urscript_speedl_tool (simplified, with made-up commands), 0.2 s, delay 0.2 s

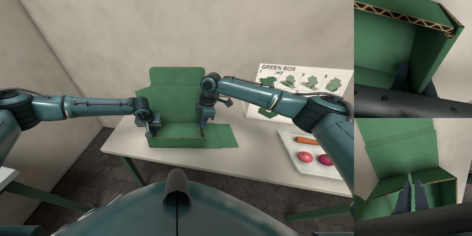R 125 421 378, 0 99 -10, 0 -10 -99, 8. L -121 472 400, 5 95 32, -100 5 2, 20. Base. Head 0 45. Camera 502, 0 70 71, 100 0 0

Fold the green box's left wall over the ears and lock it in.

right: speedl(in_tool([0.000, 0.000, 0.000, 0.00, 0.00, 0.00]), a=5)
right: rq_move(231)
left: speedl(in_tool([-0.001, 0.011, -0.003, -0.04, 0.01, 0.02]), a=5)
left: rq_move(240)
set_base([0.000, -0.001, 0.00])
set_head([0.00, 0.00])
